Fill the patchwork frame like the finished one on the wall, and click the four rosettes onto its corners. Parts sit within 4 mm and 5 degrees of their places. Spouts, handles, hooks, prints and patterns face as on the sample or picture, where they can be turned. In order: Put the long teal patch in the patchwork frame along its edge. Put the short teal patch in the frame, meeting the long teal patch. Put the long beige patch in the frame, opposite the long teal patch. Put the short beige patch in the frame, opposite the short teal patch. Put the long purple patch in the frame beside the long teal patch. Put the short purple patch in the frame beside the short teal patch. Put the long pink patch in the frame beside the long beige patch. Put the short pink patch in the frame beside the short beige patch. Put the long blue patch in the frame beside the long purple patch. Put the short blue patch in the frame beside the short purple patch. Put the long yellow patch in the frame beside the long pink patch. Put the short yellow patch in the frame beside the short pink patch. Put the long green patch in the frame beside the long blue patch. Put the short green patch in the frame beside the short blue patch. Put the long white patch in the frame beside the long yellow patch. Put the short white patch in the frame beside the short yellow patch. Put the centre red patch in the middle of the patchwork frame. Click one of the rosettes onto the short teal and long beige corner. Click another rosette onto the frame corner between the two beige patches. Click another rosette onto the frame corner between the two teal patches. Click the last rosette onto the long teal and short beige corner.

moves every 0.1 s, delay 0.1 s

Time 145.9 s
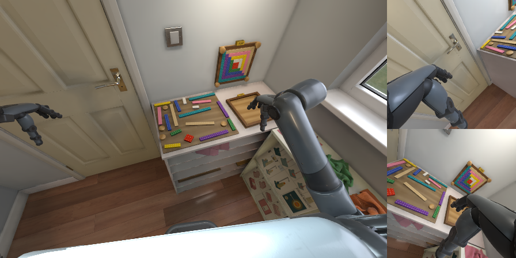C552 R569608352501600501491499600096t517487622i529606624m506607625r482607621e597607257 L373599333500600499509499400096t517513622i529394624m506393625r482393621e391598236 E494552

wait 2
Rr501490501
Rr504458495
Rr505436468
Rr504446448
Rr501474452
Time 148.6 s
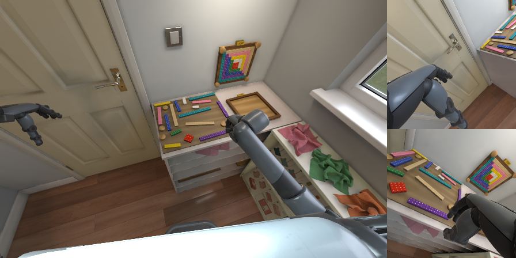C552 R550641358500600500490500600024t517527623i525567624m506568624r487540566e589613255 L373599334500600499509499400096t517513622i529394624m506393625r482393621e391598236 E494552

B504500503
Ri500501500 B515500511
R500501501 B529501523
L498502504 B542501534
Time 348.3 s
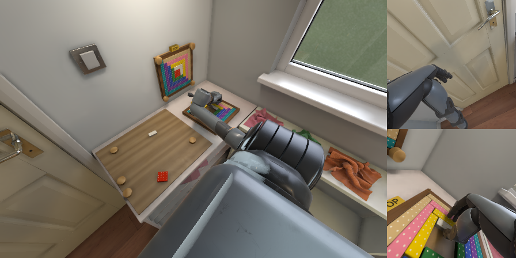C550 R537648425519596520564472572027t517525624i525568625m506568624r487540567e553608317 L340599217501600500576499435096t517513622i529394623m506393625r482393621e420598159 E450551

hold
R499500499
hold
hold
R499492499500499500500
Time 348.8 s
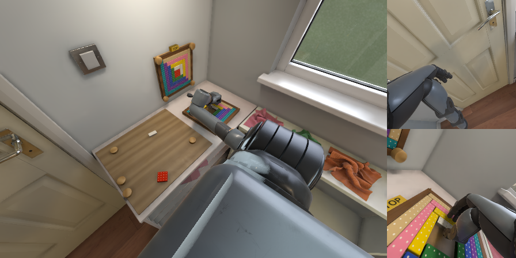C550 R536648424519596520564472572026t517525624i525568625m506568624r487540567e553609316 L340599217501600500576499435096t517513622i529394623m506393625r482393621e420598159 E450551

R496483497500497500500e508497500
R485481490499491501500
R473485483497486502500t500499500i500501500m500501500
R466490479497484502500
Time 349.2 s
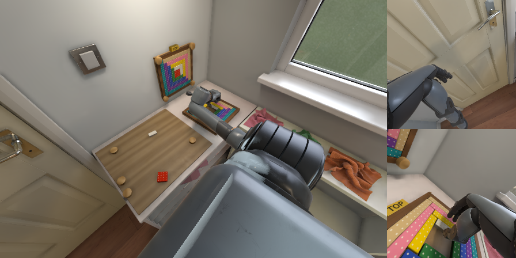C550 R531642421516596521557474578026t517525624i525568625m506568624r487540567e557609314 L340599217501600500576499435096t517513622i529394623m506393625r482393621e420598159 E450551

R463494477496483502500i500501500m500501500
R462497476496483501500m500501500e505502493
R461499477496483501500e504501495
R462499477496483502500e502502496
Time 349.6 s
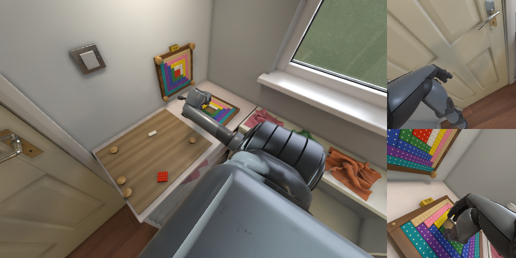C550 R514639411509598519536479591028t517524624i526569625m506569624r487540567e559610311 L340599217501600500576499435096t517513622i529394623m506393625r482393621e420598159 E450551

R461500476496483502500e501502496
R461500476497483501500
R462499477497483501500
R461500477496483501500
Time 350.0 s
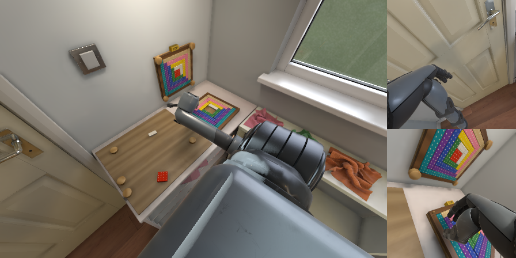C550 R497639401503599516512484598028t517524624i526569625m506570625r487540567e558611309 L340599217501600500576499435096t517513622i529394623m506393625r482393621e420598159 E450551

R461500477496483500500
R462500477496483500500e494499507
R461499477496483500500e493498509
R462499478496483499500
